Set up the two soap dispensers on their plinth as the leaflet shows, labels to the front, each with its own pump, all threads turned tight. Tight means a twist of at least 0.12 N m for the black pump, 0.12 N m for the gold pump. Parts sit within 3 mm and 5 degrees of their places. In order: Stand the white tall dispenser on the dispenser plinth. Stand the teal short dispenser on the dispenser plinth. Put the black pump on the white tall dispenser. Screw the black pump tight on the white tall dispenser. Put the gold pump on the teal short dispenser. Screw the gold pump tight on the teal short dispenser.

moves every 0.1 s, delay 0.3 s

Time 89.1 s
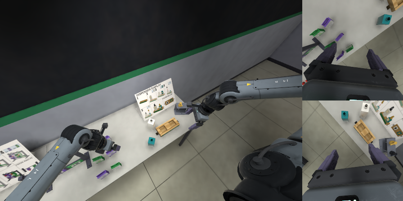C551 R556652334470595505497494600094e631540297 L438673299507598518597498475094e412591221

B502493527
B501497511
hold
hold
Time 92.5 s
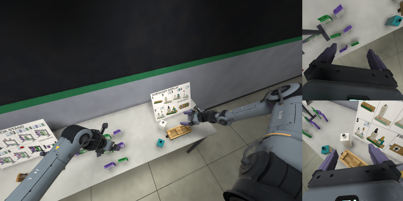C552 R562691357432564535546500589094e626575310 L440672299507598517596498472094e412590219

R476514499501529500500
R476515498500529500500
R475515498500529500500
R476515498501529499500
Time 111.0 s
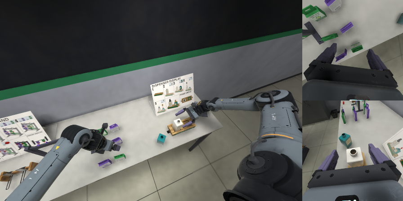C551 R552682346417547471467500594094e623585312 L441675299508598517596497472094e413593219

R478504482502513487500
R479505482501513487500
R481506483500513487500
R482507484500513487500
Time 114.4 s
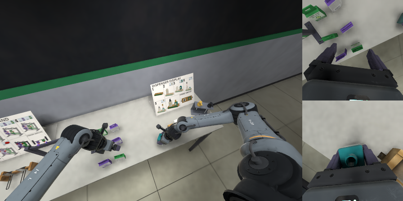C552 R518712323467593514540500592059e608609315 L441675299508598517596498472094e413592219

R500500500500500500490
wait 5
R500485501
R500471505500502500500
R502468521500512500500
R504471536500522500500
R505480546500527500500
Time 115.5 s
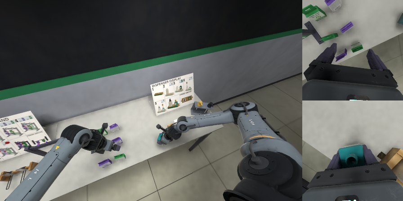C552 R518710323467593514540500592058e608607316 L441675299507598517596498472094e413592219

R506489552500528500500
R507495553500529500500
R511497552500531499500
R518498549501533499500
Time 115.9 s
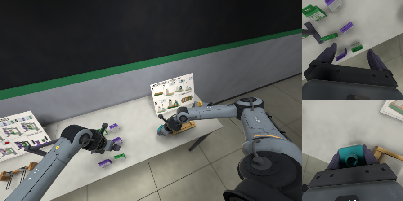C551 R524694341473593523565500576058e613598322 L445670303508598517596498472094e417588224

R526498546501534500500
R535498541500535500500
R542499535500535500500
R546499526500533499500
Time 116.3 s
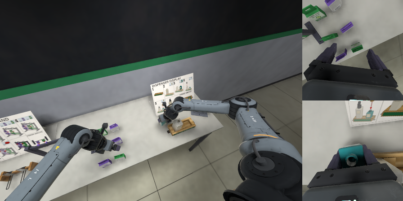C552 R526697360487593533593500538058e604605320 L440674299507598517596498472094e413592219

R550500518500531499500
R553499511501531500500
R554499503500533500500
R550499489500537500500
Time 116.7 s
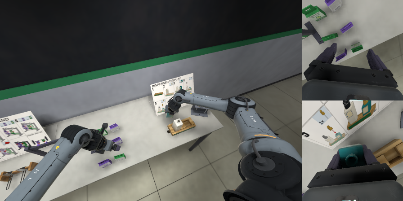C552 R543696375505594535599500485058e603605320 L441675299507598517596498472094e413592219

R545499475500539499500
R537501462500536499500
R529503458500531500500
R520509466499522500500
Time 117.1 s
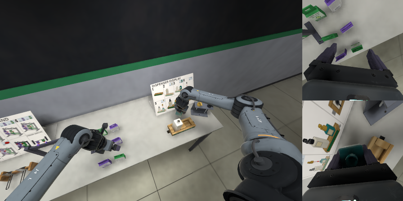C552 R569696375524593527573501432058e609601318 L441674299508598517596498472094e413592219

R511513478499514500500
R503510489499508500500
hold
hold
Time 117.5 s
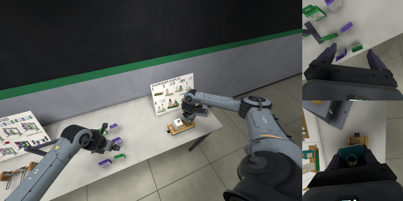C551 R584694364532593515541501409058e617595320 L445670303508598517596497472094e417588224

hold
R501505500
R501511500
R500513500
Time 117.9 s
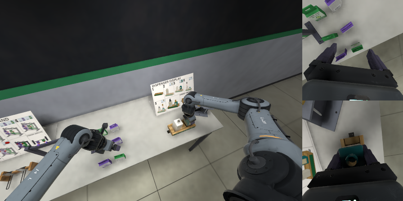C552 R581701358533593512535500406058e613601316 L441675299508598517596498472094e413592219

R500512500
R499512500
R500512500501499500522
R500507500
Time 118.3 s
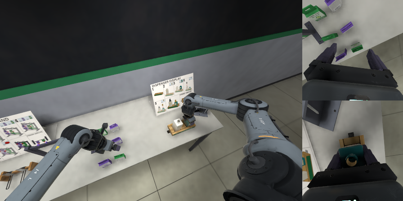C552 R581705358533593512535500406058e612603315 L441675299507598517596498472094e413592219

R500502500500500500500
hold
hold
hold
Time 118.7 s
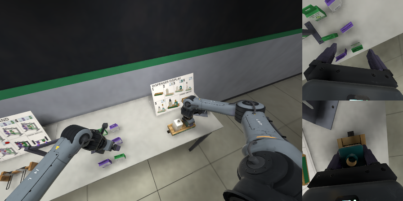C552 R581709357533593513536500407058e611606315 L441675299507598517596498472094e413592219

hold
R500500500
hold
hold
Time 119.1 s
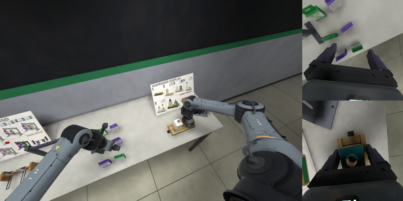C552 R581710358533593513536500407080e611606315 L441675299508598517596498472094e413592219

R500486500
R501470500
R505459502500503500500
R511456503499509501480e511470504
R520460505499523505500e511464504
R529465507499537507500
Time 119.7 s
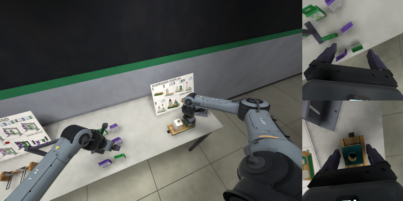C552 R582701358533593513535501406080e613602315 L441675299508598517596498472094e413592219

R535469509499542508500
R538473511500542508500
R538478515502543508500
R536482518504544508500
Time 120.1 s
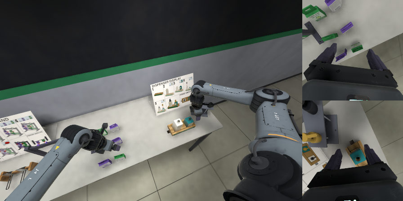C551 R592684360528596499494501400062e618588316 L441674299508598517596498472094e413592219

R534487522505544507500
R533491527506544505500
R532495532508543504500
R530499533508542503500
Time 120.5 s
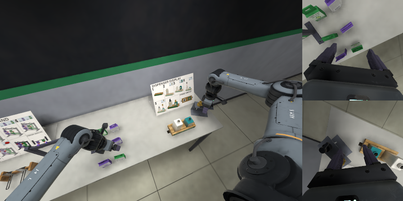C551 R608674367512599490433500426060e623575313 L441674299508598517596498472094e413592219

R524502529506534502500
R516504522505523501500
R508503512503512500500
hold
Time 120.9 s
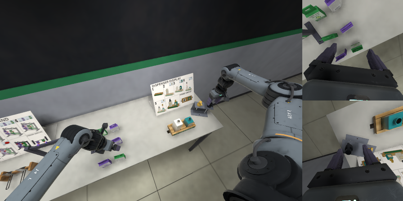C552 R622673381501600497402500483060e622578314 L441675299508598517596498472094e413592219

hold
hold
R500509499500500499488
R499518499
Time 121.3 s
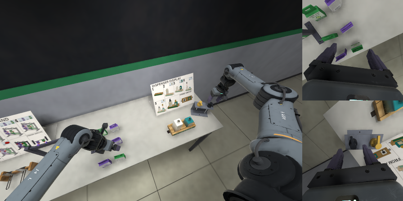C552 R625674385499600500400499498060e619583316 L441675299508598517596498472094e413592219

R498524499500499500500
R498525499
R499521500
R500516499
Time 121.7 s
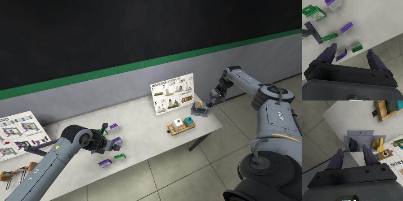C552 R625680385500600500400500498051e618587317 L441674299507598517596498472094e413592219

R500511500
R500506500
hold
R500501500
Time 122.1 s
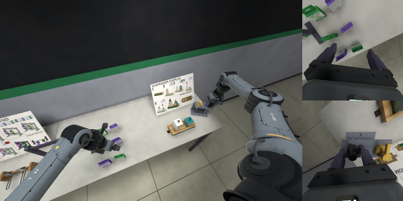C552 R625688384500600500400500498048e616591317 L441674299507598517596498472094e413592219

hold
R500500500500500500460
R500500501500500500460
R500500501500500500460
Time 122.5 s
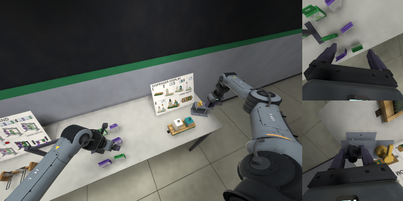C552 R625689384500600500400500498048e615592317 L441675299508598517596498472094e413592219

hold
hold
R500499499500500500460
hold
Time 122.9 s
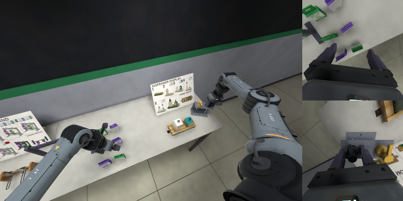C552 R624689385500600500400500498047e614592318 L441674299507598517596498472094e413592219

R500500500
hold
hold
hold
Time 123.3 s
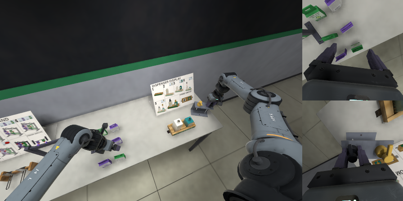C552 R625689385500600500400500498032e615592317 L441675299508598517596498472094e413592219

R500498500 L500499500
R500494500e499493501 L500494500e500494500
R500487500e499486501 L500487500e500486500
R500481501e499481501 L500481501e500481500
R501477500e501478500 L500477500e500478500
R500473500e503474499 L500473500e499475500
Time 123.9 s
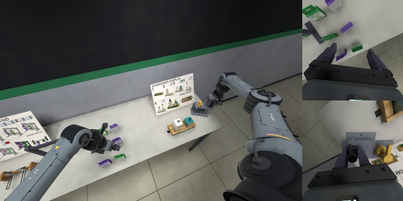C552 R625688384500600500400500498032e615591318 L441674299508598517596497472094e413592219

R500476500e502476499 L500476500e499477500
R500479500e500480500 L500479500e500480500
R500481499e500481500 L500481500e500481500
R500481500e500480500 L500480500e500480500
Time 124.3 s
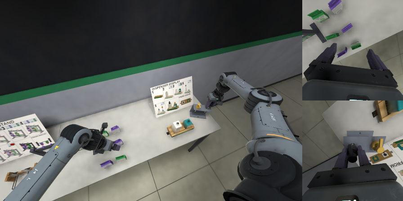C551 R622685388500600500400500497032e613588321 L439671301507598518596498473094e411589221

R500480500e500480500 L500480500e500480500
R500480500e500480500 L500481500e500480500
R500480500e500480500 L500481500e500480500
R500481500e500481500 L500481500e500481500
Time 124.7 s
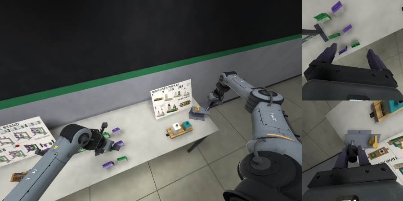C552 R620688381500600500400500497032e612591314 L437673295507598517596498473094e409592215

R500482500e500482500 L500481500e500482500
R500482500e499482500 L500482500e500482500
R500483500e498483501 L500484500e501482500
R500488500e497486501 L500488500e501485500
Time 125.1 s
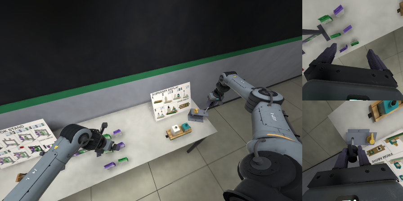C552 R624684385500600500400500498032e615587317 L440670299508598517596498472094e412588219

R500495499
hold
hold
L500498501
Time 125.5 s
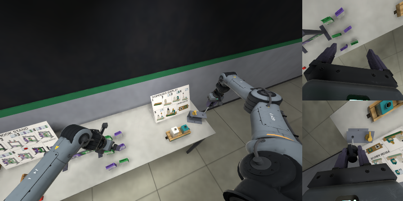C551 R624687387500600500400500497032e614590320 L440673299507598518596498473094e413591219

hold
R500500500500499500500
R494500498500492500500
R486500493500482500500
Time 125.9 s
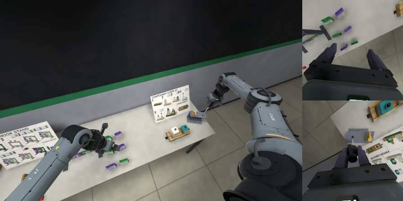C551 R622688388500600500400500497032e613591320 L438674300507598517596498473094e411592220

R478499488500470500500
R471499485500460500500
R468500483500457500500
R468500482500456500500
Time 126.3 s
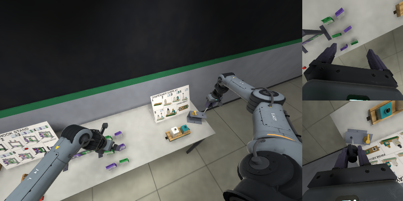C551 R619688386500600500401500483032e615589319 L438674300507598517596498473094e411592220

R468499482499456501500
R467499483499456501500
R468500484500456500500
R468500483500456500500
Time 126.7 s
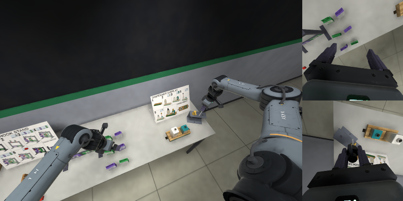C551 R603688378501600500439501421032e620579317 L438674300507598517596498473094e411592220

R468500483500457500500
R467500483500456500500
R467500483500456501500
R468499484500456501500
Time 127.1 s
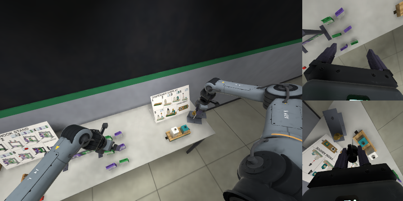C551 R589688370500600500503500400032e620578317 L438674300507598517596498473094e411592220

R468499484500456500500
R468500483500456500500
R468500482500456500500
R468500482500457500500
